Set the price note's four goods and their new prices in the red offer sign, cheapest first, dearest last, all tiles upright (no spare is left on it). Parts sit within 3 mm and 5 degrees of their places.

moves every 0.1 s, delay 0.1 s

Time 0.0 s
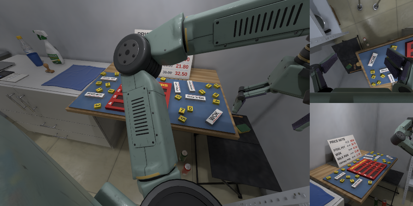C545 R568562295500600500415500552120e488534319 E531545

hold
B502502503
B506509510
B512518519
B517527529
B522534536
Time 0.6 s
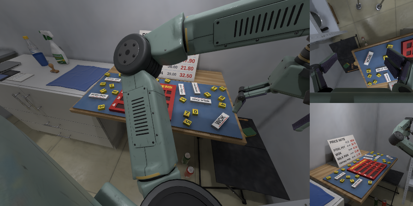C545 R568562295500600500415500552120e488534319 E531545

B524538541
B525540543
B525539543
B524537540
B520531534
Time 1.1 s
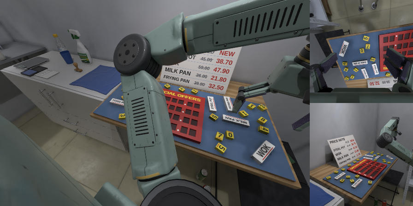C545 R568562295500600500415500552120e490534316 E531545

B515524526
B510515517
hold
hold
hold
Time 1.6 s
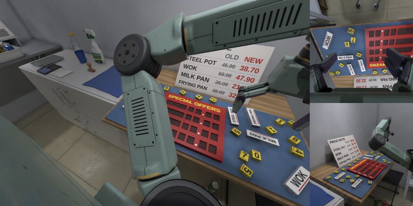C545 R568562295500600500415500552120e487534319 E531545

hold
hold
hold
hold
E497500
E479501
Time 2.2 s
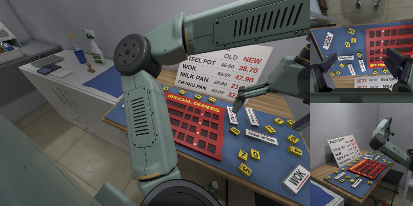C545 R568562295500600500415500552120e488534319 E531545

E450502
E420504
E406505
E414504
E441503
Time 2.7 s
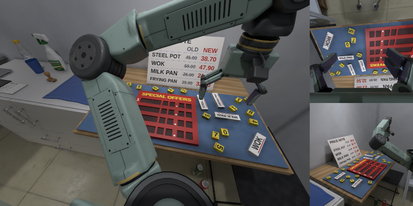C546 R545562314500600500403500525120e461534312 E513545

hold
hold
hold
hold
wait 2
R507503507500491500460
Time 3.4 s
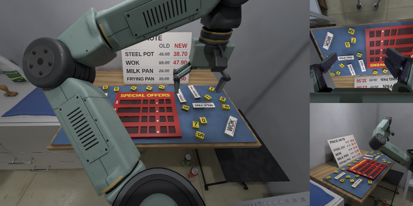C546 R531561320500600500400500509120e448533306 E504546

R515507515500481500460e512497507
R523517522500468500460e519504517
R527527526500460500460e521509522
R527534527500456500460e520514524
R527537525501455499460e519515522
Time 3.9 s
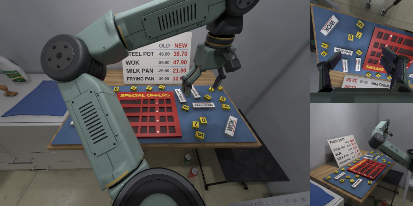C546 R539568328499600499405499470099e455534311 E504546

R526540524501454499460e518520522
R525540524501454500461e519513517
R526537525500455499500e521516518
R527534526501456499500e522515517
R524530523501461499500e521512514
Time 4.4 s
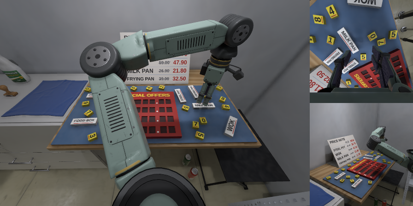C546 R552587341499600499456499410054e466542321 E504546

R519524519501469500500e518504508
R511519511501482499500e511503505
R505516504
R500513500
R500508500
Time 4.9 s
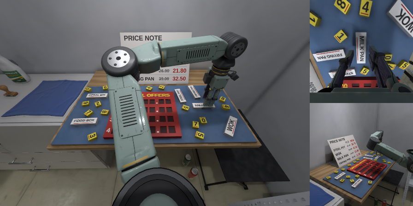C546 R561600348500600500499500400042e473546326 E504546

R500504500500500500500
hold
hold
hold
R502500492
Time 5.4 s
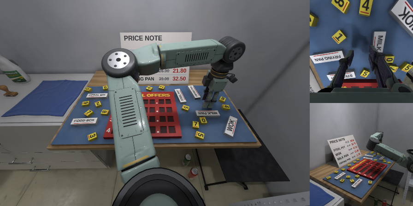C546 R561602348500600500499500400042e473547326 E504546

R503500483e499506502
R504501478e500512505
R505502478e500511504
R505504480
R504506480
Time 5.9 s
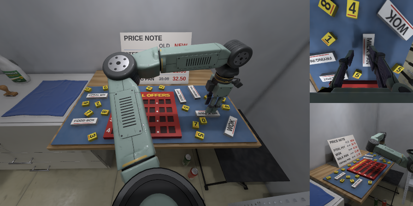C546 R563602339500600500499500400042e473549327 E504546

R503508487
R501510495
R500510500
R500508500
R500504500
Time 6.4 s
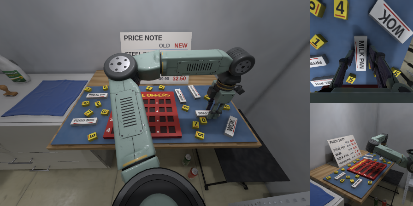C546 R563607335500600500499500400042e473551328 E504546

R500502500
hold
hold
R500500500500500500460
R500500500500500500460
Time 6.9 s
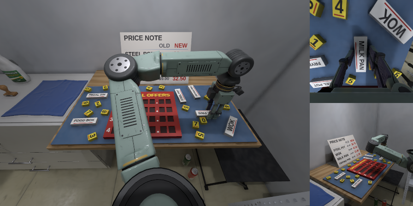C546 R563607335500600500499500400042e473551328 E504546

R500500500500500500460
hold
hold
hold
R500498500
